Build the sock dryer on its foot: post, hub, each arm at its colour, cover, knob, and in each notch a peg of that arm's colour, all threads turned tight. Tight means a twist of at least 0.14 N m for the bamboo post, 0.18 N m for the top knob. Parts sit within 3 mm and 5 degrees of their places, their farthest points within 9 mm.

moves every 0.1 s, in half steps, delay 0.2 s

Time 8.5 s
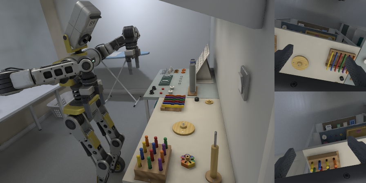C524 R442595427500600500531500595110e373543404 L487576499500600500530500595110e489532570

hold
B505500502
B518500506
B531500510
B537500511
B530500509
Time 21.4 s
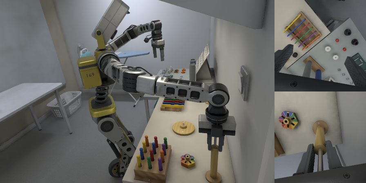C524 R556620375500600500595500468024e490557404 L528576549500600500470500595110e489532609

R500436500
R498446504
R498468513
R497486537
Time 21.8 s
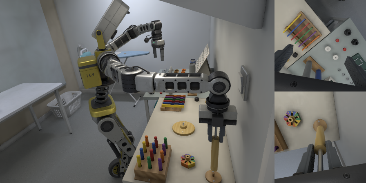C524 R556609375500600500595500468024e489556403 L528576549500600500470500595110e489532609

R493490563
R488494594e470548489
R484496615
R482498625
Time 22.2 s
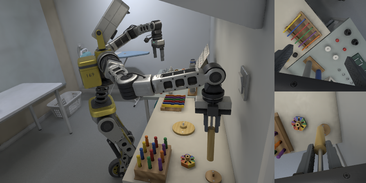C524 R555606388501600499595499468024e484564402 L528576549500600500470500595110e489532609

R485498628
R483502629
R483504629
R483504629
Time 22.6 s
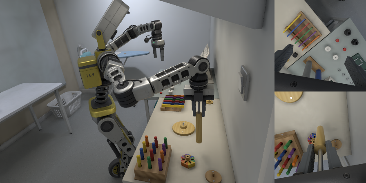C524 R551606415501600499595499468024e482567401 L528576549500600500470500595110e489532609

R483506629
R484506624
R483508614
R487512590e538448520
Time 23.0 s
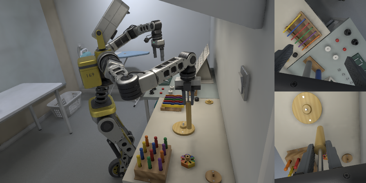C524 R548607442501600499595499468024e488558403 L528576549500600500470500595110e489532609

R490514563
R496516532
R499516511
R500512500
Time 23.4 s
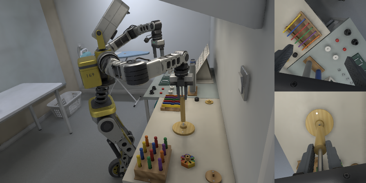C524 R546609456500600499595500468024e494549406 L528576549500600500470500595110e489532609

hold
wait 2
R501502502
R503504503
R503508503
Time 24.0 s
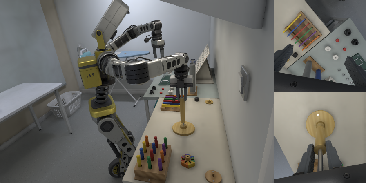C524 R546611456500600500595500468024e495549406 L528576549500600500470500595110e489532609

R501510502
R500510500
R500510500
R500510500
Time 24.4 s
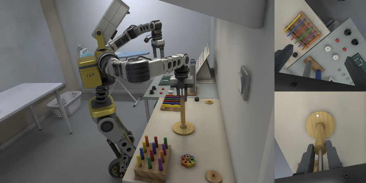C524 R546613457500600500595500468024e495549407 L528576549500600500470500595110e489532609

R500510500
R500510500
R500510500
R500506500
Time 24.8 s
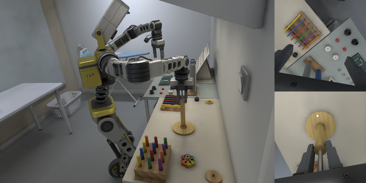C524 R546615457500600500595500468024e496549407 L528576549500600500470500595110e489532609

hold
hold
R500506500500522500500
R500508500500550500500
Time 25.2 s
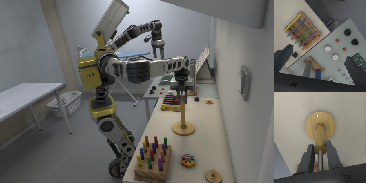C524 R546615457500600499595500468024e496549407 L528576549500600500470500595110e489532609

R500508500502578499500
R500508500502600499500
R498508501500610500500
R498508501500612500500e499502498
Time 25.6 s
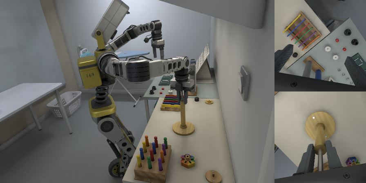C524 R546615457500600500565500424024e496549407 L528576549500600500470500595110e489532609

R498508501500612500500e497506497
R498508501500612500500e499502498
R498508501500612500500e499500498
R498508501500612500500e499500498
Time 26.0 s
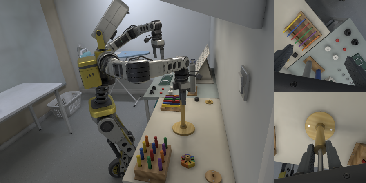C524 R546615457500600500489500401024e496549407 L528576549500600500470500595110e489532609

R498508501500612500500e499500498
R500508503500612500500e499500498
R500508503500612500500e499500498
R500508503500612500500e499500498
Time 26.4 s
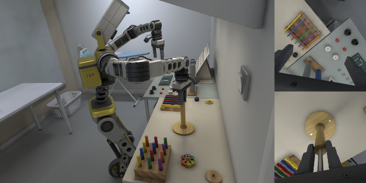C524 R546615457500600500419500441024e496549407 L528576549500600500470500595110e489532609

R500508503500612500500
R500508503500610500500
R500508503500590500500
R500508503500564500500
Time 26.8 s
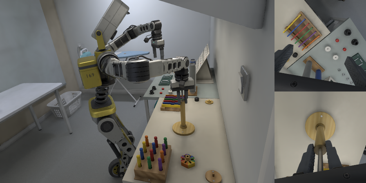C524 R546615457500600500402500519024e496548407 L528576549500600500470500595110e489532609

R500508503502536499500
hold
hold
R500500500500500500500
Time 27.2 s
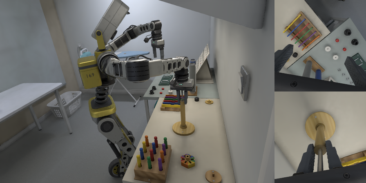C524 R546616457500600500412500547024e495548407 L528576549500600500470500595110e489532609

hold
hold
hold
R501500502500500500510
R501500502500500500509
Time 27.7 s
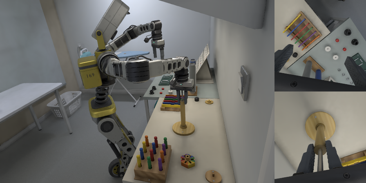C524 R546616457500600500412500547024e495548407 L528576549500600500470500595110e489532609

hold
hold
R500502500500498500500
R500504500500482500500
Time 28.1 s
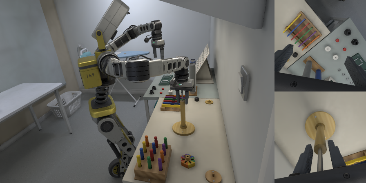C524 R546615457500600500412500547033e495548407 L528576549500600500470500595110e489532609

R498506501500458500500
R498504501500430500500
R500502500500404500500
R500500500500392500500
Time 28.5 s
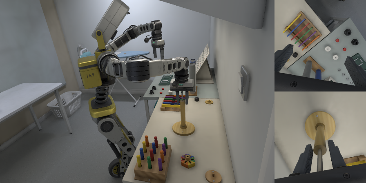C524 R546616457500600500402500519033e495548407 L528576549500600500470500595110e489532609

R500500500500390500500e499504498
R500500500500388500500
R500502500500388500500
R500500500500388500500
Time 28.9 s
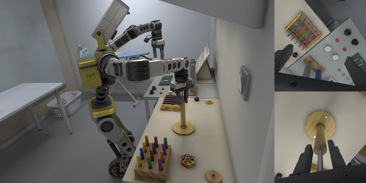C524 R546616457500600500419500441033e495548407 L528576549500600500470500595110e489532609

R500500500500390500500e499504498
R500500500500390500500
R500500500500388500500
R500498500500388500500
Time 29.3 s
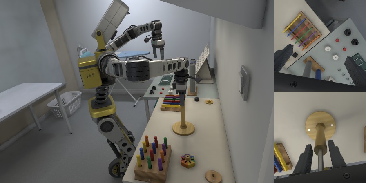C524 R546617457500600500489500401033e495548407 L528576549500600500470500595110e489532609

R500500500500388500500e499504498
R500500500500388500500
R500500500500390500500
R500500500500390500500
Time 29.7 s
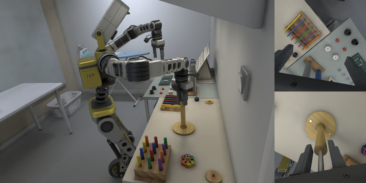C524 R546616457500600500566500425033e495549407 L528576549500600500470500595110e489532609

R500500500500388500500e504506502
R500500500500388500500
R500502500500390500500
R500500500500388500500
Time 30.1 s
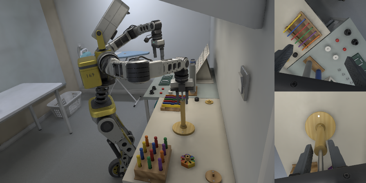C524 R546616457500600500600500498033e495549407 L528576549500600500470500595110e489532609

R500500500500388500500
R500500500500390500500e501504502
R500500500500390500500
R500500500498388501500
